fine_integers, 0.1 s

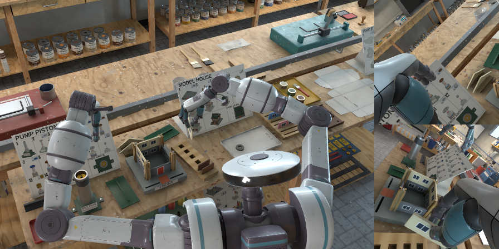R 741 114 206, 1 11 -99, -3 99 11, 1, tips 21 47 153, 34 68 155, 9 69 154. L 661 540 303, 0 0 -100, -100 0 0, 119, tips 22 14 152, 30 -130 154, 6 -130 154. Camera -663 388 1449, 74 -14 -66, -16 -99 3
74145,11400,20588,-514,31273,1767,111,2127,4691,15297,3356,6819,15453,882,6865,15429,66060,54042,30327,22203,-22213,-31,11900,2151,1369,15189,2992,-12968,15357,582,-13018,15447

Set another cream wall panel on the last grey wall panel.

71791,16363,21388,-2291,31257,1775,53,2249,5922,14888,3222,6221,15230,827,6358,15194,66121,54065,30372,22209,-22214,-2,11900,2151,1369,15189,2992,-12968,15357,582,-13019,15447
